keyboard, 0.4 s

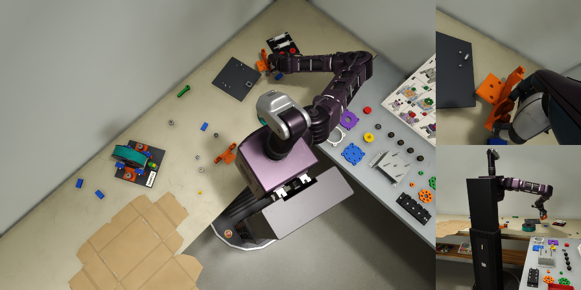R 234 1213 741, 1 100 0, -25 0 97, 17, tips 13 19 104, 14 59 105, 5 38 53, -8 35 47, -18 35 43. Base. Camera 1305, -1 96 29, 100 1 0

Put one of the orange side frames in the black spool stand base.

> a60 r4 s20 q15 x15
